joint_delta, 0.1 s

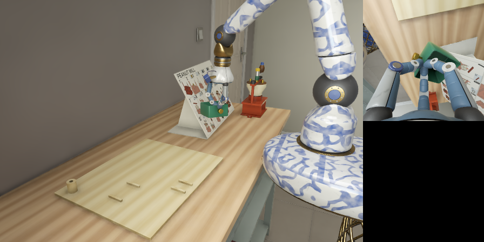R joints 0 10 -10 121 4 46 29, 431 -55 171, 6 1 -100, 75 -66 4, 0, tips 0 -8 143, 5 5 143, -5 5 143. Torso joints 580. Base. Camera 80 859 475, 46 -82 -35, -87 -48 -2

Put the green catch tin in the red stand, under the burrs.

R562487474513502501375518t500519487i478485481m523485480 B500500500
